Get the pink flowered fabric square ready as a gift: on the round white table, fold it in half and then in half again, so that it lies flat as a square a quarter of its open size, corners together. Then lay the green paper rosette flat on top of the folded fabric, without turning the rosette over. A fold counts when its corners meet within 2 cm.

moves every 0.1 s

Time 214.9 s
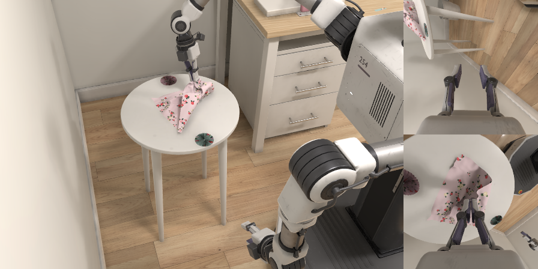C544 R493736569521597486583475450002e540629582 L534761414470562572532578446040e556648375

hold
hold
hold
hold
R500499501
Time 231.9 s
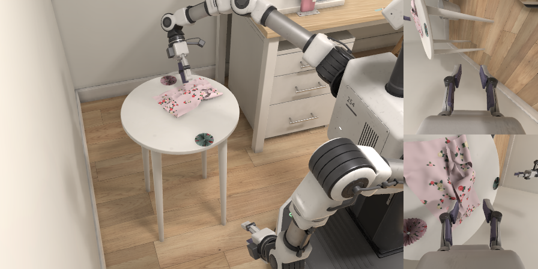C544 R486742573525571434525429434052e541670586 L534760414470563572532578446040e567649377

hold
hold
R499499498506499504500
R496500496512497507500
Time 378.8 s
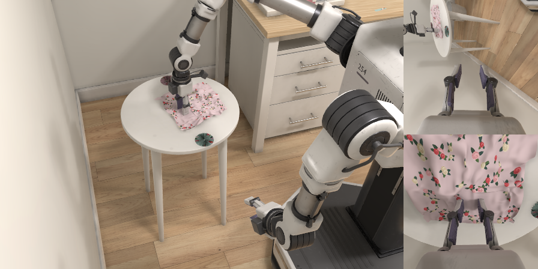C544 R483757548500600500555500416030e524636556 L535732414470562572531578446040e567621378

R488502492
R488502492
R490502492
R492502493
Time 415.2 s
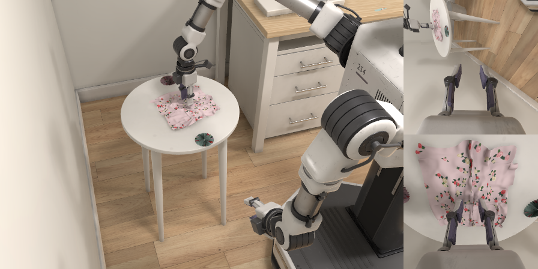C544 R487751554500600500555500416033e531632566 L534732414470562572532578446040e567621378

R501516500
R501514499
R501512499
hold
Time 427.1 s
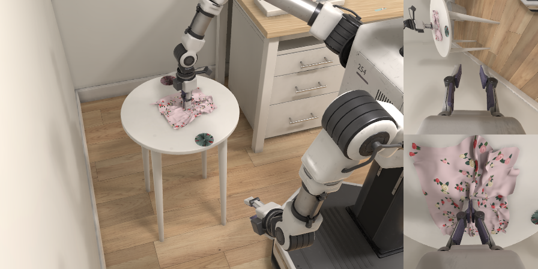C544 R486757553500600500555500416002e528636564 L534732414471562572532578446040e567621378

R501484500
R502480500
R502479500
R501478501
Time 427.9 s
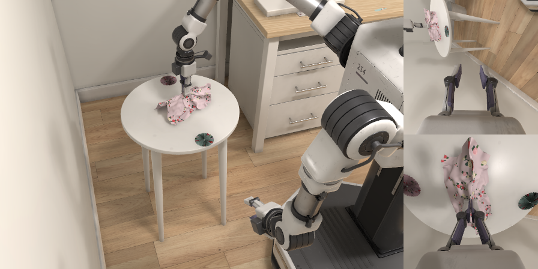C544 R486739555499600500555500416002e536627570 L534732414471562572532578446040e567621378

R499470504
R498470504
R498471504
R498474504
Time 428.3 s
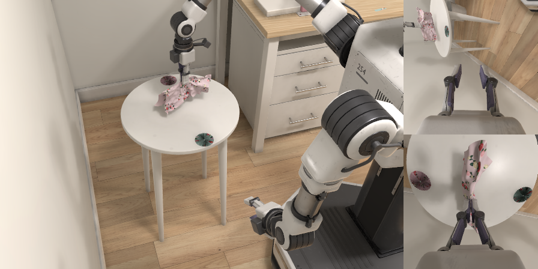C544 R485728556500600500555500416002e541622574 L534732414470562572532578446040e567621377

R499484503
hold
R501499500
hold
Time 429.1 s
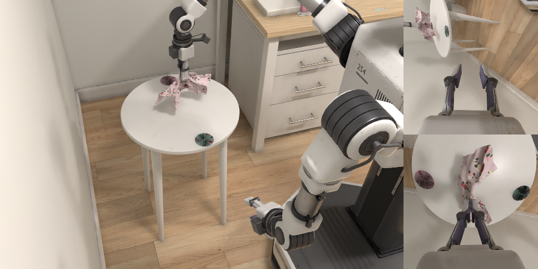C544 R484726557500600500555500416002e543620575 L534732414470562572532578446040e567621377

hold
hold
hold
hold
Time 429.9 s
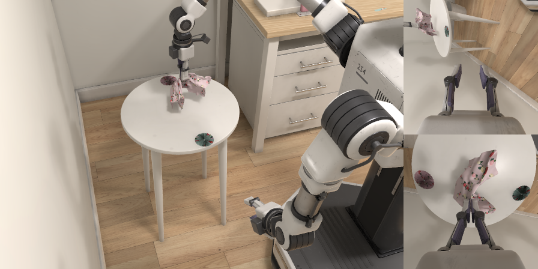C544 R484726557500600500555500416002e543620575 L534732414470562572532578446040e567621377

hold
hold
hold
hold
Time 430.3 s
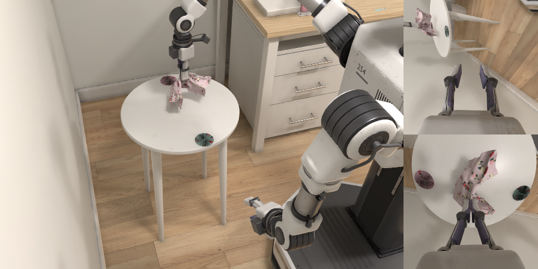C544 R484726557500600500555500416002e543620575 L534732414470562572532578446040e567621377

hold
hold
hold
hold
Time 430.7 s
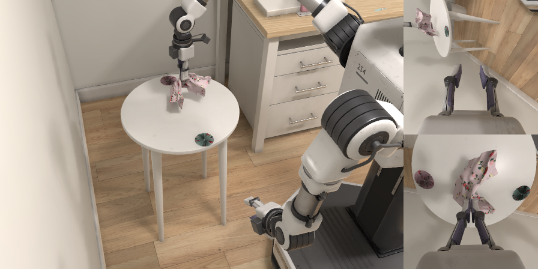C544 R484726557500600500555500416002e543620575 L534732414470562572532578446040e567621377

hold
hold
R500496496500507500500
R499495493500513500500
R499494490500517500500
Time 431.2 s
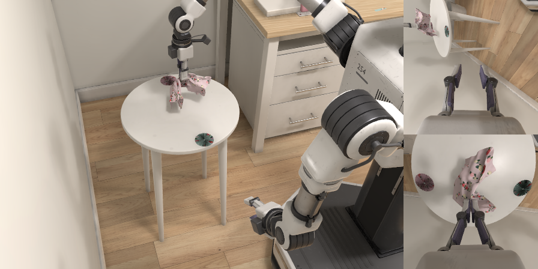C544 R484725555500600500545500411002e542619573 L534732414470562572532578446040e567621377

R499495490500517500500
R499495491500517500500
R499496491500517500500
R499496491500518500500
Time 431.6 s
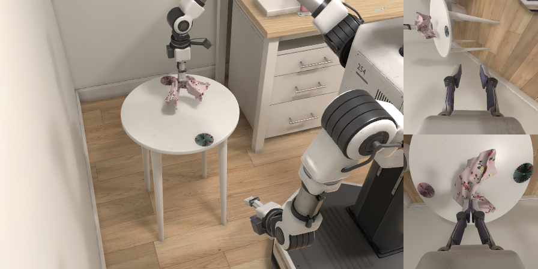C544 R483723552500600500523500403002e541618569 L534732414470562572532578446040e567621378

R499497491500517500500
R500498492500517500500
R500499492500517500500
R500499492499517500500
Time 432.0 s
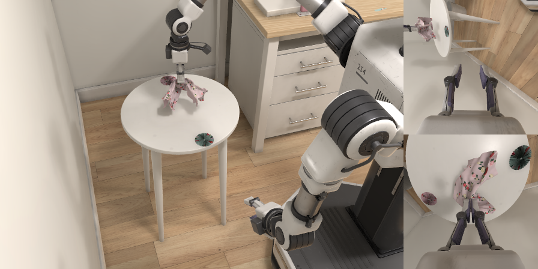C544 R482723549500600500499500400002e539616566 L534732414470562572532578446040e567621378

R499499492500517500500
R499499492500517500500
R499499492500517501500
R499499492500517501500
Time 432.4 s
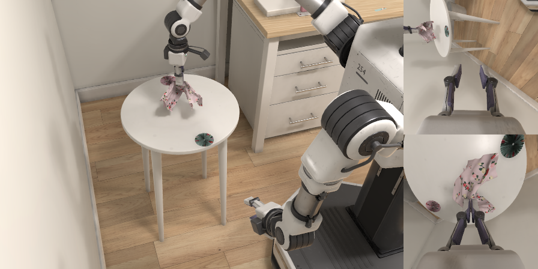C544 R481723546500600500479500402002e538616562 L534732414470562572532578446040e567621378

R500499493500517500500
R500500493499517500500
R500501495497515500500
R502502501492510501500
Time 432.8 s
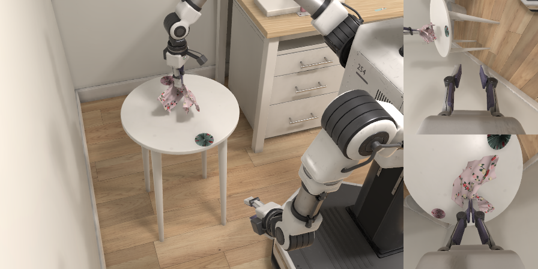C544 R481724543500600498456498410002e537616560 L534732414470562572532578446040e567621378

R505503507487504502500
R507504511483500502500
R507504512483500502500
R506505512483500502500
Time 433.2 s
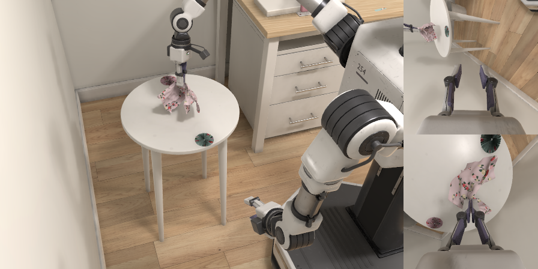C544 R483726548497597476455477414002e542621575 L534732414470562572531578446040e567621378

R507506512484500503500
R507507512484500503500
R507507512483500503500
R507509512483500503500
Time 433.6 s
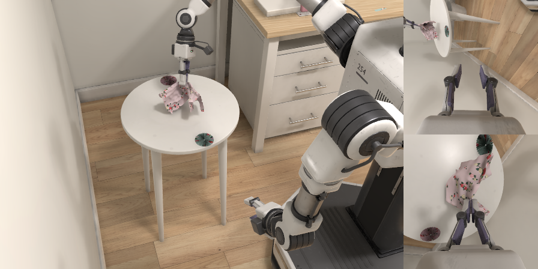C544 R485729553493589454456456421002e549632590 L534732414470562572531578446040e567621377

R508510512484500504500
R508511512485501505500
R508511512486501505500
R507511511487501505500
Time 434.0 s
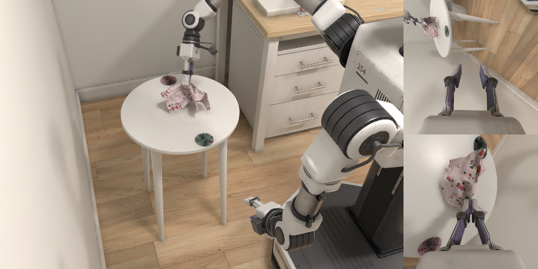C544 R487734558488577437459439433002e556643600 L534732414470562572532578446040e567621377

R507512510489501506500
R507512510490502507500
R507512510491502507500
R507511509491502507500
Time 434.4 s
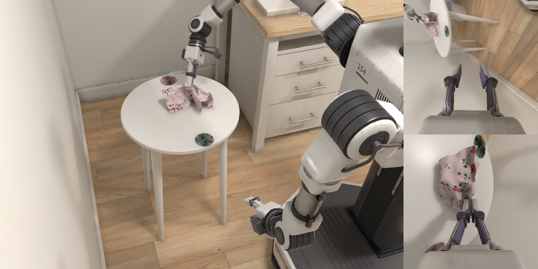C544 R489740562480566428464426443002e561652605 L534732414470562572532578446040e567621377

R507510508493502507500
R505506505496502505500
hold
hold
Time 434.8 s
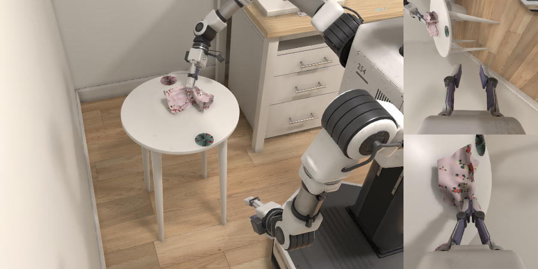C544 R490742564475561425467422448002e564657607 L534732414470562572532578446040e567621377

hold
hold
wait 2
R503497499
R504497498
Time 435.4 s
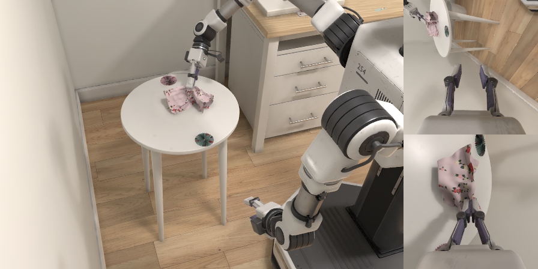C544 R490742563475561425467422447002e564657607 L534732414470562572532578446040e567621377

hold
hold
hold
hold
R506498506495498501500
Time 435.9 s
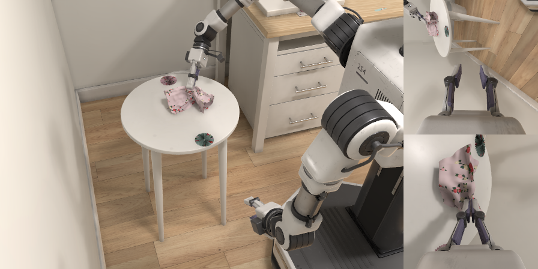C544 R491742563475561425467422448002e565658608 L534732414470562572532578446040e567621377

R509499512491496503500
R511499515489496505500
R511499514490497505500
R512499514492498505500
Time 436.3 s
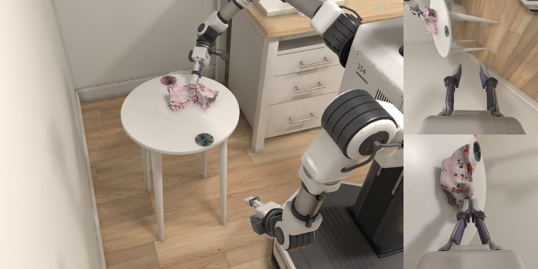C544 R494743569476548416474413458002e563659607 L534732414470562572532578446040e567621377

R512499514493498504500
R512500514494498504500
R512501513494498504500
R512502512495499503500
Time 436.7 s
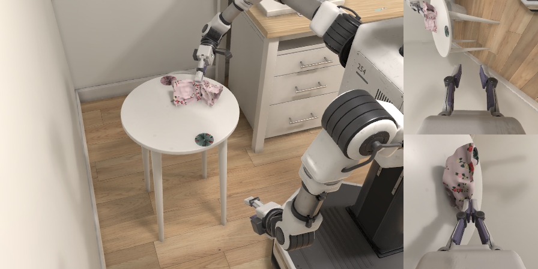C544 R498743575475540412480409465002e561662606 L534732414470562572532578446040e567621377

R511501511497500503500
R508500507
R504499502499500501500
hold
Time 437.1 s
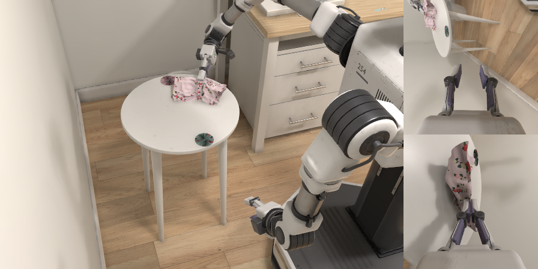C544 R501744577474537411481407467002e561663606 L535732414470562572531578446040e567621377

R501498499
hold
hold
R502498499
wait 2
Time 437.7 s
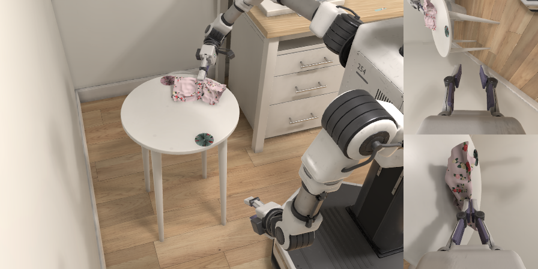C544 R500744577475537411481407467002e561663606 L534732414470562572532578446040e567621377

R497493494498499502500
R492488489495499503500
R489486485494499504500
R489486485494499503500
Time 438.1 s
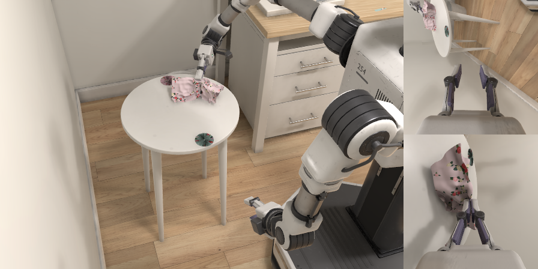C544 R497741574475532409485405471002e557662603 L534732414470562572532578446040e567621377

R489487485496500503500
R489487485497501503500
R490487484499502503500
R490487484500502503500
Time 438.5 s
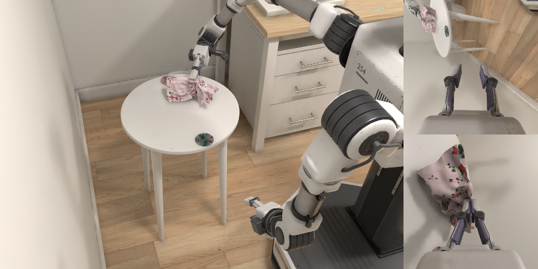C544 R493737568473527408488404475002e554660601 L534732414470562572532578446040e567621377

R490488484500503503500
R489488483500503503500
R490489482501503502500
R490488482502502501500
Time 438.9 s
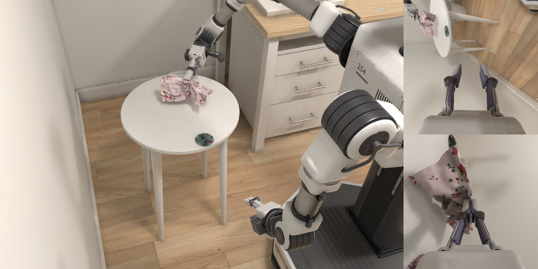C544 R488733562469526409490404475002e554657601 L534732414470562572532578446040e567621377

R490488482502502501500
R489488482503502500500
R490489482504502499500
R491488482505502498500
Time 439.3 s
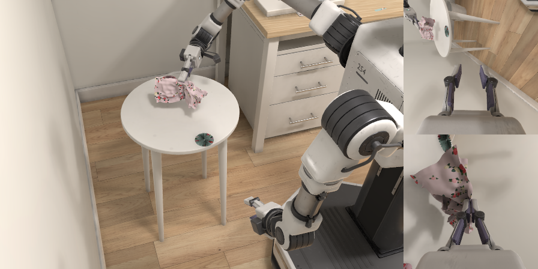C544 R483729554467531411489405471002e554654601 L534732414470562572532578446040e567621377

R491488481505502498500
R491488480506502498500
R491489480507503498500
R492491480507503497500
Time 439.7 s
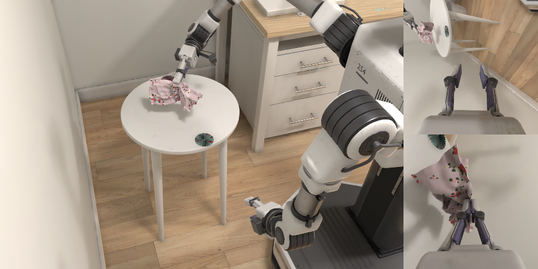C544 R479726548465537414486407465002e554648600 L534732414470562572532578446040e567621377

R492492480509504496500
R492492480510504495500
R493492479512504495500
R494493480512504495500
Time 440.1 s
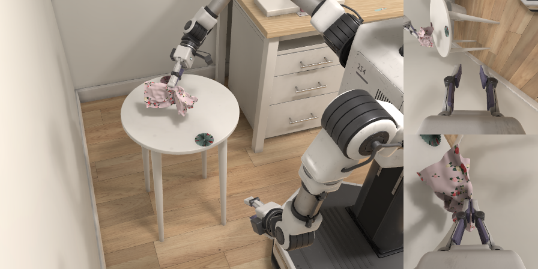C544 R475723539464552423477414453002e551641595 L534732414470562572532578446040e567621377

R497495487509503496500
R500497495
hold
hold
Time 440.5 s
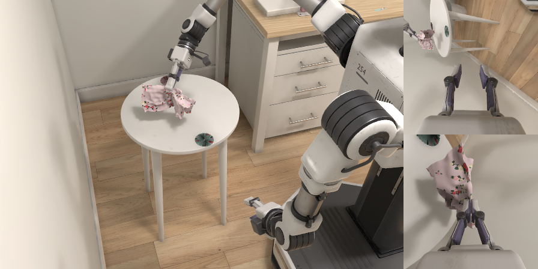C544 R474722535464559428473419448002e549636592 L534732414470562572532578446040e567621378

hold
hold
R501499500
hold
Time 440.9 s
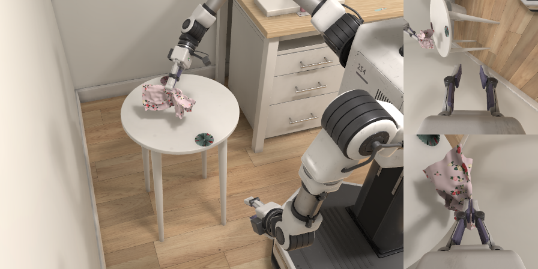C544 R474722535464559428473419448002e549636592 L534732414470562572532578446040e567621377

hold
hold
hold
hold
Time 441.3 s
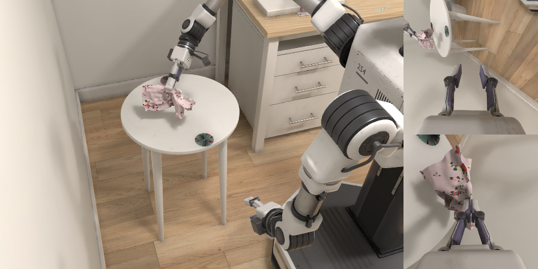C544 R474722536464559428473419448002e549636592 L534732414470562572532578446040e567621377

hold
hold
hold
R494498486
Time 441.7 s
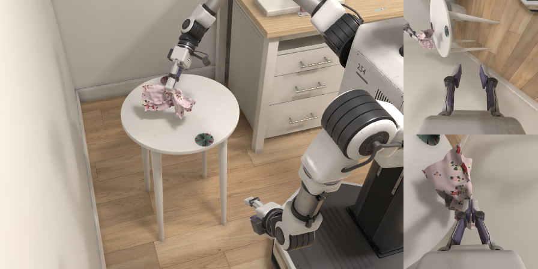C544 R474722536464559428473419448002e549636592 L534732414470562572532578446040e567621377

R486497473
R482497464
R482497464
R482497465
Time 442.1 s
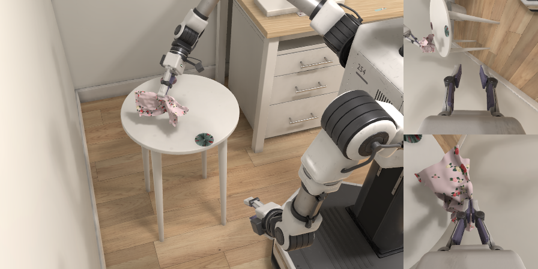C544 R467722524464559428473420447002e538631577 L534732413470562572532578446040e567621377

R482498466
R482498465
R483499465
R483499466
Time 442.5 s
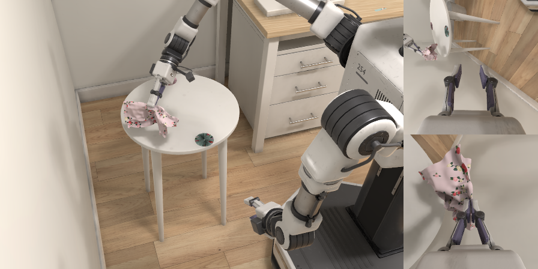C544 R460722512464559428473419447002e529629560 L534732414470563572532578446040e567621378

R484500467
R485500469
R486502472
R489509477
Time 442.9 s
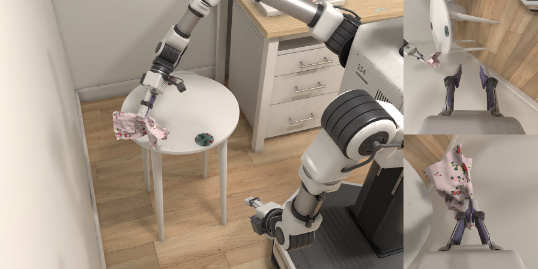C544 R453722498464559428473419447002e524630546 L534732414470563572532578446040e567621378

R493517482
R496522489
R498525494500501501500
R500526498
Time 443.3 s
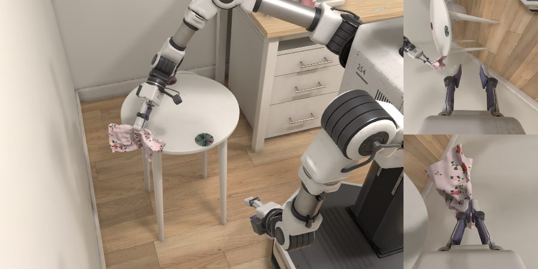C544 R451729493464559428473419448002e520637538 L534732414470562572532578446040e567621378

R501525499499500501500
R501524501499500501500
R502523501498500501500
R503520504498500502500
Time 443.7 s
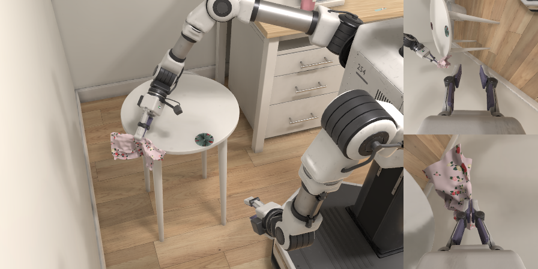C544 R450740493463558427474418449002e517646537 L534732414470562572532578446040e567621378

R505517507497500502500
R507512511496500502500
R508507514496501502500
R509503516497500502500
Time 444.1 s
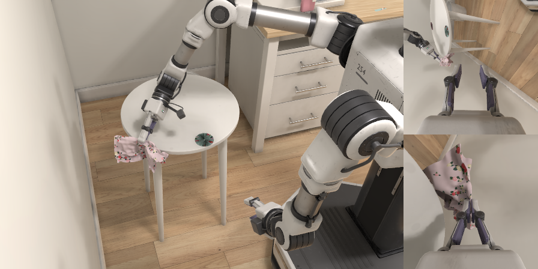C544 R452746496462553424476415453002e517651540 L534732414470562572532578446040e567621378

R509502516498500501500
R509502515498500501500
R509502515498500501500
R509501515
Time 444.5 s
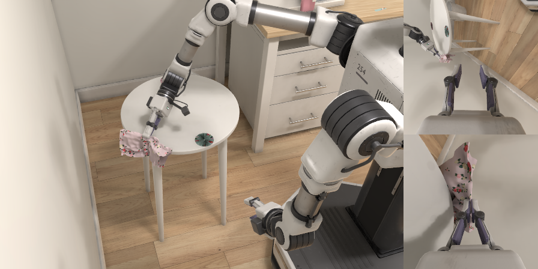C544 R455748502461550423477413456002e518653546 L534732414470562572532578446040e567621378

R509501515499500501500
R509500514
R509500515499500500500
R508499515499500500500
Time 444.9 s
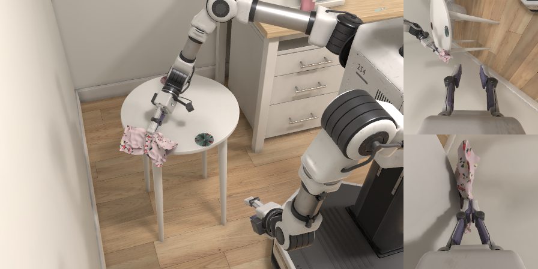C544 R458749508460548422478412457002e519653551 L534732414470562572532578446040e567621378

R508500515
R509500514499500501500
R509500515
R509500515
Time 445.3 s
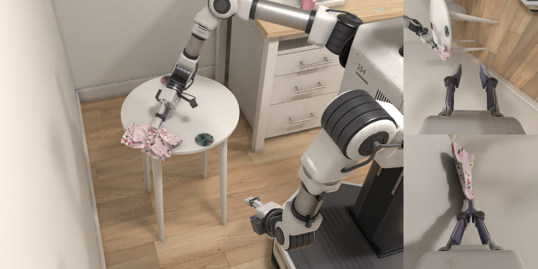C544 R461749514460547421478412458002e521653557 L534732414470562572532578446040e567621378

R509500515
R509500515499499500500
R509500516
R509500517
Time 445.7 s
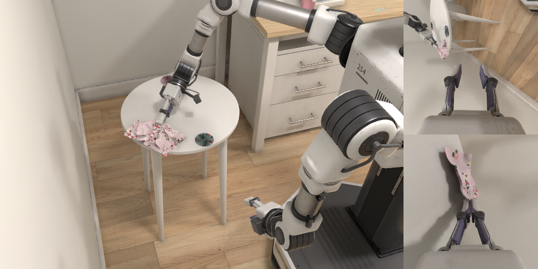C544 R465750522460546421479411459002e523654563 L534732414470562572532578446040e567621377

R510500517500500501500
R510500517
R510500517
R510500517499500500500
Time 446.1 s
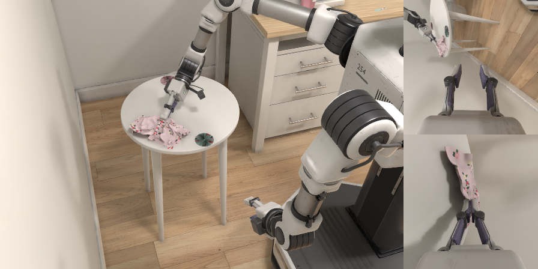C544 R468750528460546421480411459002e526655570 L534732414470562572532578446040e567621377

R510500518
R510501518
R510500519
R511500519499500501500
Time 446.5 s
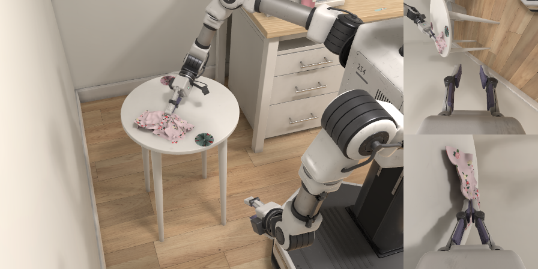C544 R472751536460545420479411460002e530656576 L534732414470562572532578446040e567621377

R511500518
R507500511
R503499504
hold
